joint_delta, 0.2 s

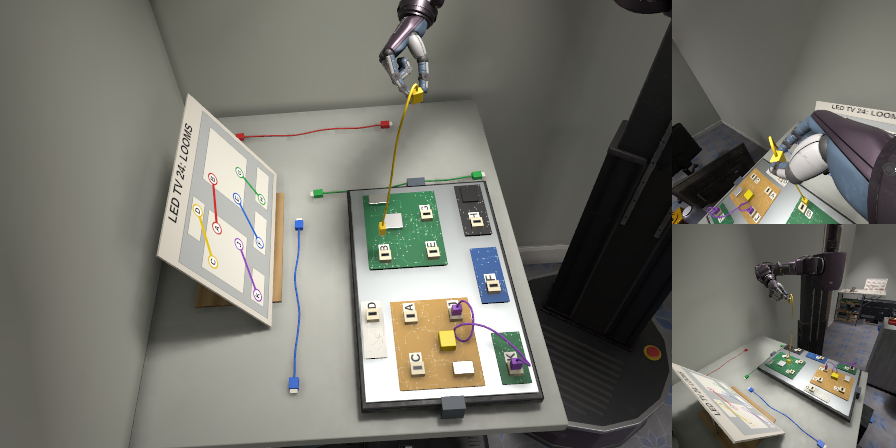R joints 94 124 -96 121 112 -32 35, 339 -412 437, 44 65 -61, 83 -56 -1, 6, tips 12 26 105, 13 51 105, 5 38 53, -8 36 47, -18 35 43. Torso joints 870. Base. Camera 1019 -71 1040, -50 -38 -78, -55 83 -6

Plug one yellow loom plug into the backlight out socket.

R502500501497503496496494t501515495i502485494m500500500r500500500l500500500 B500500500
